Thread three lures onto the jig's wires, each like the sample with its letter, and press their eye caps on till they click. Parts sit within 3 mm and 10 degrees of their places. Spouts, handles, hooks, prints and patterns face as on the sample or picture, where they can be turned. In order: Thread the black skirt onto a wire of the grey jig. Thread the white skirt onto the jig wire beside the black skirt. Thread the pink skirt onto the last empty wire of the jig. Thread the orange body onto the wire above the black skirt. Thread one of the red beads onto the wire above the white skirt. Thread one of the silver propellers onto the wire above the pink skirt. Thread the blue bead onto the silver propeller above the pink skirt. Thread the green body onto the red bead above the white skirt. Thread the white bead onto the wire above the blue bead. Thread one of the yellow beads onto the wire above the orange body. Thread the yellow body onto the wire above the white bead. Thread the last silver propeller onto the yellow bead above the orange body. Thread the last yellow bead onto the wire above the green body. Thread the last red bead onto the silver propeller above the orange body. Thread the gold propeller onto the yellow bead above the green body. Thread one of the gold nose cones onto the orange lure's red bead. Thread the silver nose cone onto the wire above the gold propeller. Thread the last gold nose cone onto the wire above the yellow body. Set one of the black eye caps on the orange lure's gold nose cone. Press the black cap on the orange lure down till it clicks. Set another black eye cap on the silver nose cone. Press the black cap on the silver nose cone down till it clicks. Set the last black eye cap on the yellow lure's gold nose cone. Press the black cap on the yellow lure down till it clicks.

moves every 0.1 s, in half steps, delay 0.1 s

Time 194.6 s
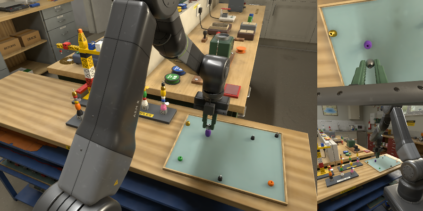C535 R538636409500600500591500459018e493514361

R399466526
R399466526
R399466526
R397464526
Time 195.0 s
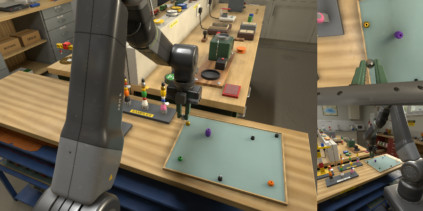C535 R516628415500600500591500459018e479508358

R399464526
R399466524
R399466524
R399466526
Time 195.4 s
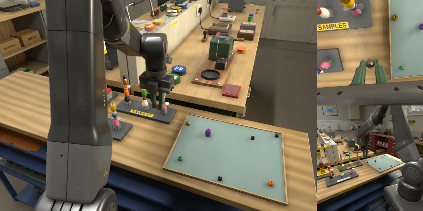C535 R493621421500600500591500459018e468504355

R399466526
R399466526500500502500
R397468526
R397472526
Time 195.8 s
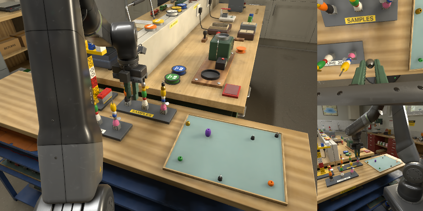C535 R470614427500600500591500459018e458502352

R397478524
R397482526
R399488526
R407494524
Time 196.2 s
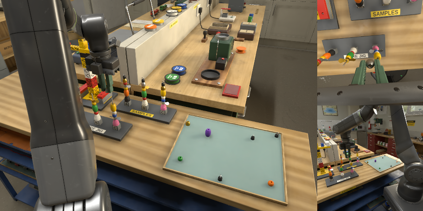C535 R447609433500600500591500459018e449503353

R428500518
R454502509
R478500502
R494498500
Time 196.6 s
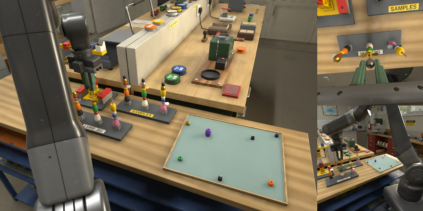C535 R433609437500600500591500459018e443506356

hold
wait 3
R504498498
R504498496
hold
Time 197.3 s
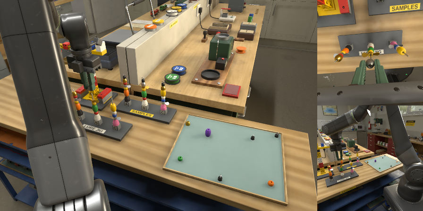C535 R433609437500600500591500460018e442506356

hold
hold
R502508498
R502518498
R500520498
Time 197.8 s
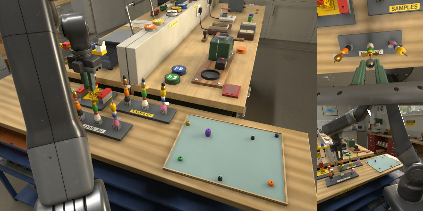C535 R433610437500600500591500460018e442506356

R500520498
R502524498
R502526498
R500526498
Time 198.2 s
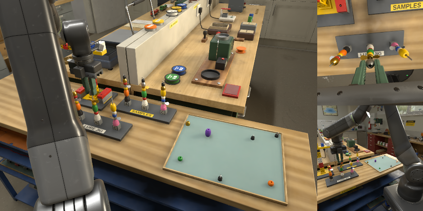C535 R433614437500600500591500460018e442507359

R500522498500500500510
R500514498500500500509
hold
hold
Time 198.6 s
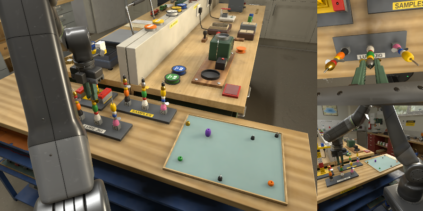C535 R433620437500600500591500460018e441509361

hold
hold
hold
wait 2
R502470498
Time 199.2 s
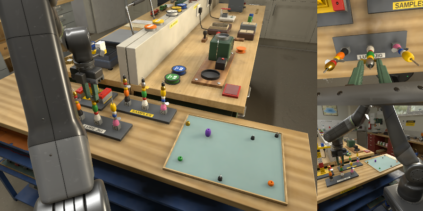C535 R433620437500600500591500460027e441509361

R506442498500500500504
R524426493
R546430489
R574466482
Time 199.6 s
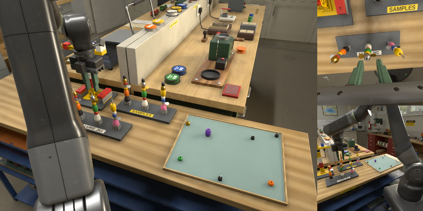C535 R436608436500600500591500460027e443506356

R594508480
R604528480
R604534478
R604534478
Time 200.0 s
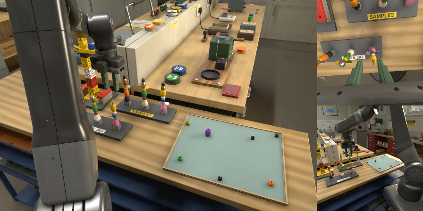C535 R457609433499600500591501460031e451503353

R602534478
R602532478
R604532478
R604534478
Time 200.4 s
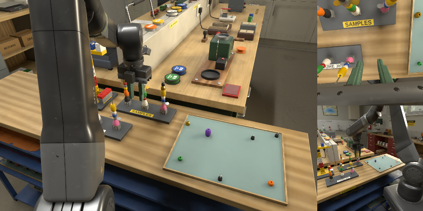C535 R479617428499600500591501460031e460504355

R602534480
R600536484
R600538488
R598544496
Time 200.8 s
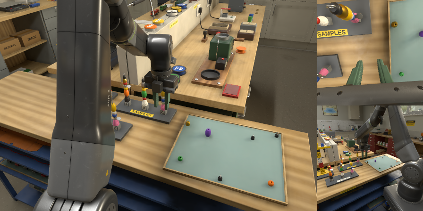C535 R502626425499600500591501460031e470507360

R594550508
R581554524
R565554535
R543544533502500498500
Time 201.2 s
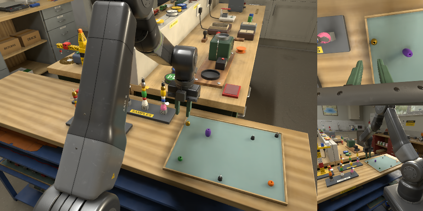C535 R521637429499600499591501460031e482516369

R525530527
R508512514
R500502502
hold
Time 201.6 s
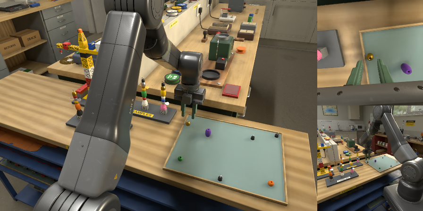C535 R526643434500600500591500460031e487523376

hold
hold
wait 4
R498524500
R498546500
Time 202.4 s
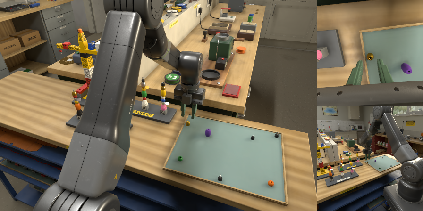C535 R526643434500600500591500460031e486523376

R500544498
R500528496
R500514496
hold
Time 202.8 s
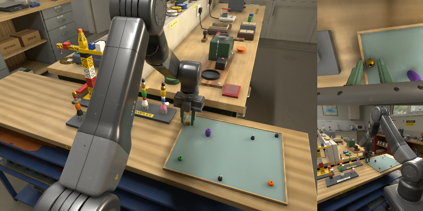C535 R526652434500600500591500460031e488527380

hold
R498498498500500500483
hold
R500498500
hold
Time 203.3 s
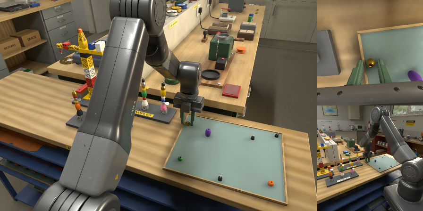C535 R526652434500600500591500460020e488527381

hold
hold
R500498498500500500494
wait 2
R500474498
R498446498
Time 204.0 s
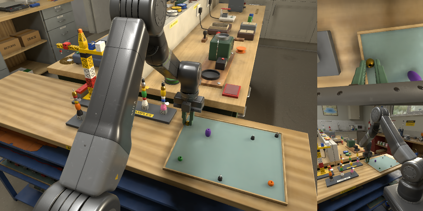C535 R526652434500600500591500460018e488528381

R498420496
R494408496
R480404496
R462408497
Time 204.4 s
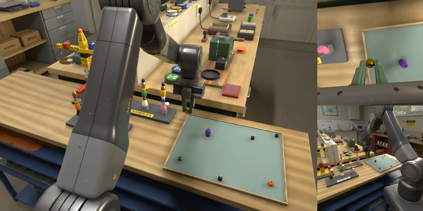C535 R525634433500600500591500460018e485520373

R440422495
R420440494
R408458492
R404470490
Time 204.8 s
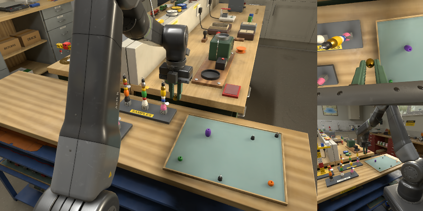C535 R510618433500600500591500460018e476510364

R402476490
R400476490
R400476490
R402476490
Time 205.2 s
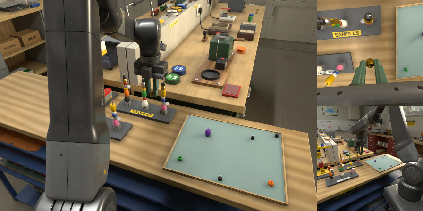C535 R488613431500600500591500460018e465505357

R402478492
R402482492
R404486492
R412492490
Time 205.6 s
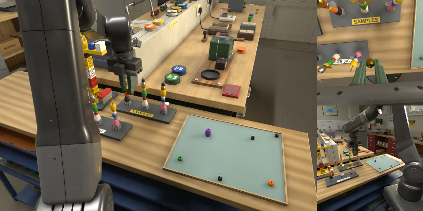C535 R466609429500600500591500459018e457502351

R434498491
R458502495
R482500496
R496500498
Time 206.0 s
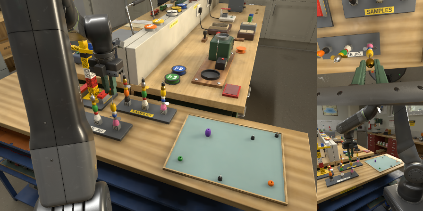C535 R453609428500600500591500459018e451501349

hold
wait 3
R502498498
R504498498
hold
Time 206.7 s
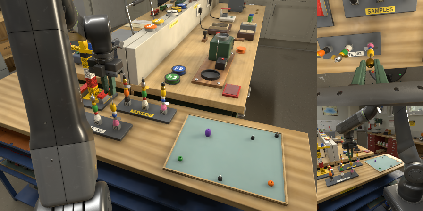C535 R453609428500600500591500460018e451501349

hold
hold
R500508496
R500518496
R500520498
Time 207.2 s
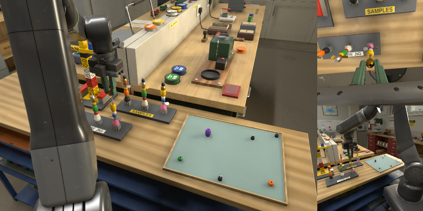C535 R453610428500600500591500460018e451502350

R502518498
R502522498
R500526498
R500526498
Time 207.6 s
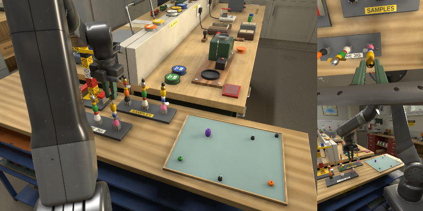C535 R453615428500600500591500460018e451503352

R500522496500500500510
R500514496
hold
R502498498
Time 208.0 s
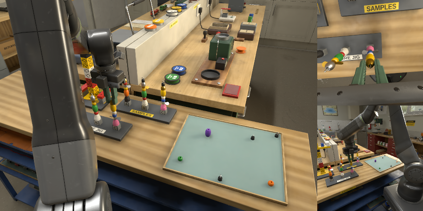C535 R453620428500600500591500459026e450504355

hold
hold
hold
R500470498
R502440496500500500497
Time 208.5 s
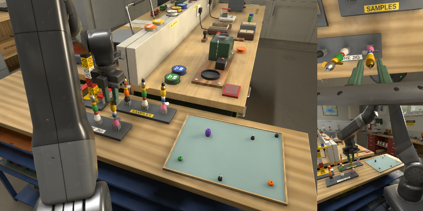C535 R453620428500600500591500460028e450504355

R514420488
R531418477
R557452459500502500500
R579498442
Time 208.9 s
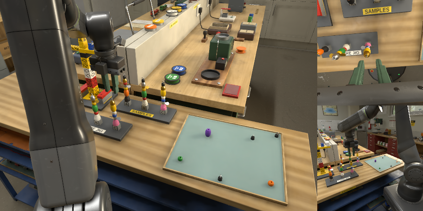C535 R457604426500600500591500460025e453500345

R587526436500502500500
R585534438500504500500
R585538440500504500500
R585540440
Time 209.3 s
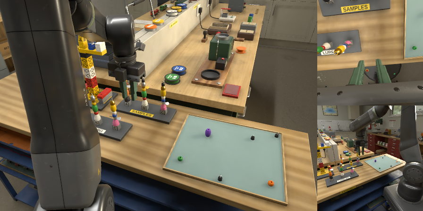C535 R474607413499600500591501458025e459497338

R585540438500502498500
R583542438500504498500
R583542440
R583542440500502500500
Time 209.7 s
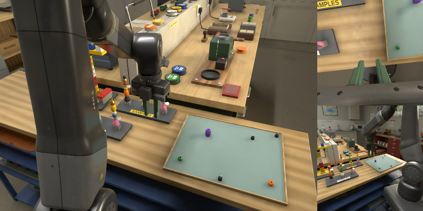C535 R493617400499600500590501456025e465497337

R583542440500504498500
R583542440
R583542440500502498500
R583542440500504500500
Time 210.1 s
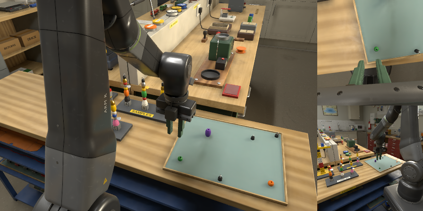C535 R512626387500600500589501454025e473498339

R583542440
R583542442498502498500
R581540444498502498500
R575538446500502498500
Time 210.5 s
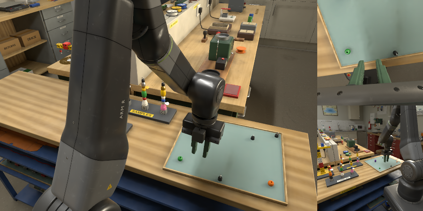C535 R528635375499600501588501452025e487502342

R559530459
R537518473
R518508488
hold
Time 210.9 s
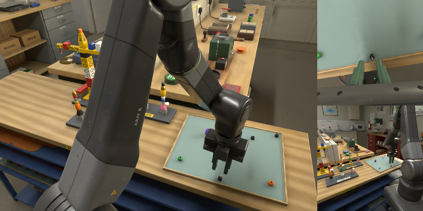C535 R543642365499600501587501451025e498506343

hold
hold
hold
hold
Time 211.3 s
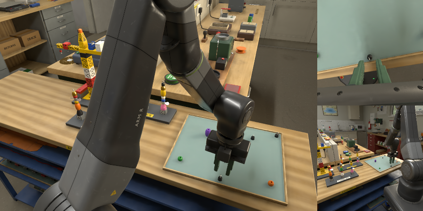C535 R544643365500600500587500451025e498507343

R496498500
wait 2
R498500500
hold
R498504498
R498524498
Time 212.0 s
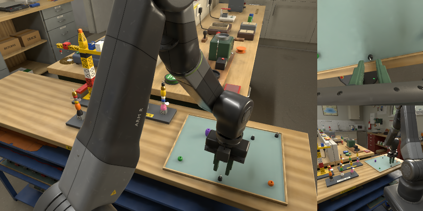C535 R544643365500600500587500451025e498507343

R498546500
R498546500
R498532498
R498514498
